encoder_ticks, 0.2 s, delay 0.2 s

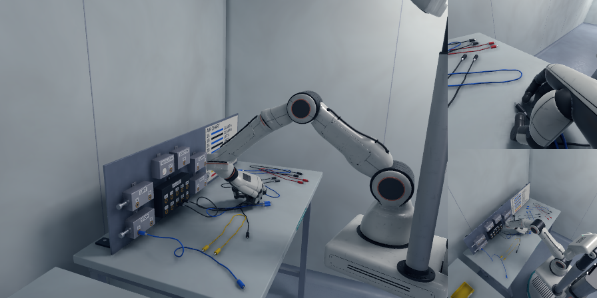R joints -11 47 84 -68 94 154, 653 -75 859, 31 -39 -87, -79 -62 0, 13, tips 25 42 154, 24 91 156, 9 61 106, -14 57 94, -31 55 84. Torso joints 517. Base. Camera -178 1092 1471, 62 -74 -26, -77 -64 1
1920,2584,3008,1276,3123,3796,13,25,42,154,24,91,156,9,61,106,-14,57,94,-31,55,84,517,0,0,2048

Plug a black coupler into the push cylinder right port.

1920,2597,3008,1278,3108,3812,7,25,47,154,25,86,156,9,62,106,-14,57,94,-30,56,84,517,0,0,2048
